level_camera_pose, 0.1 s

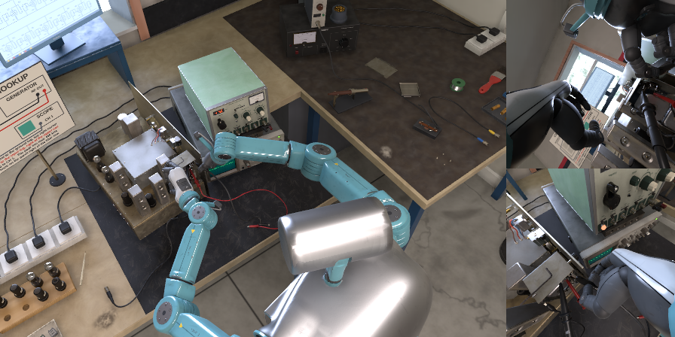R -230 1191 899, -68 72 -16, 39 54 75, 0, tips 18 34 106, 19 55 108, 7 45 63. L -327 1125 820, -63 60 49, 20 74 -65, 13, tips 17 -27 107, 18 -67 107, 6 -44 74. Base. Camera 1389, -4 80 60, 100 5 0
R442798475432572484539554575000t500500500i500500500m500500500 L418781455437560549520574435013t500500500i500500500m500500500 B500500500

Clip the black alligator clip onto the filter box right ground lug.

R441797476432572484539553575000t502518490i504482488 Lt500501500i500501500m500500501
